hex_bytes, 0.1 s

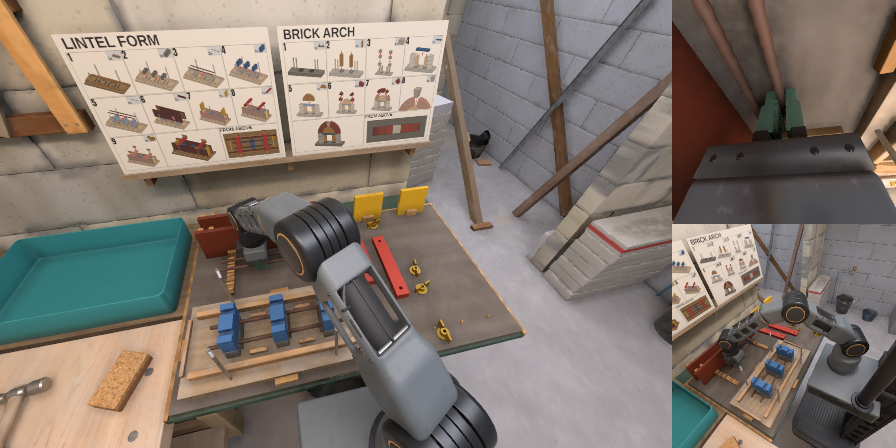R -219 637 498, -1 100 0, 22 0 -98, 9. Base. Head -12 44. Camera 677, 0 69 72, 100 0 0

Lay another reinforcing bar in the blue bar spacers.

7FE7FF782800800800FFF800800800800800
